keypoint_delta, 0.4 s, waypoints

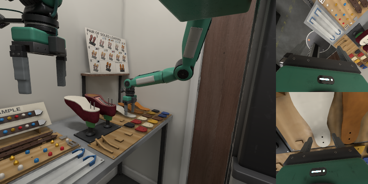R -48 318 939, 0 100 0, 54 0 84, 71. L -227 52 336, 0 100 0, 7 0 100, 110. Base. Camera 353, 1 18 98, 100 -5 0

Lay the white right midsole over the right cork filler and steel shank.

R500514500500499502500499502 L500500500 B500500500
